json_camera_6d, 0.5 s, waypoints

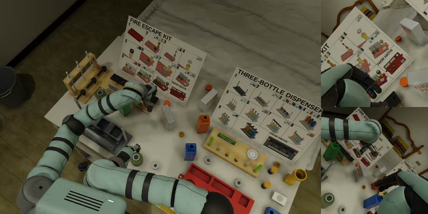R -110 179 870, 0 45 89, 53 -75 39, 81, tips 13 -10 103, 18 89 104, 3 90 105. L -42 -41 1175, 0 44 90, -52 76 -38, 16, tips 13 -25 104, 17 -54 105, 4 -54 105. Base. Camera 1192, 0 -45 -89
{"right": {"position": [-0.110, 0.179, 0.870], "rotation": [-0.848, -0.473, 0.240, 0.531, -0.755, 0.386], "gripper": 0.081, "thumb": [0.013, -0.010, 0.103], "index": [0.018, 0.089, 0.104], "middle": [0.003, 0.090, 0.105]}, "left": {"position": [-0.042, -0.041, 1.175], "rotation": [0.851, 0.470, -0.234, -0.525, 0.763, -0.377], "gripper": 0.016, "thumb": [0.013, -0.025, 0.104], "index": [0.017, -0.054, 0.105], "middle": [0.004, -0.054, 0.105]}, "base": [0.000, 0.000, 0.000]}

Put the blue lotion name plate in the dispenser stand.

{"right": {"position": [-0.113, 0.177, 0.871], "rotation": [-0.848, -0.472, 0.241, 0.531, -0.755, 0.385], "gripper": 0.081, "thumb": [0.013, -0.010, 0.103], "index": [0.018, 0.089, 0.104], "middle": [0.003, 0.090, 0.105]}, "left": {"position": [-0.045, -0.042, 1.176], "rotation": [0.851, 0.469, -0.235, -0.525, 0.763, -0.377], "gripper": 0.016, "thumb": [0.013, -0.025, 0.104], "index": [0.018, -0.055, 0.105], "middle": [0.003, -0.053, 0.105]}, "base": [0.000, 0.143, -0.010]}
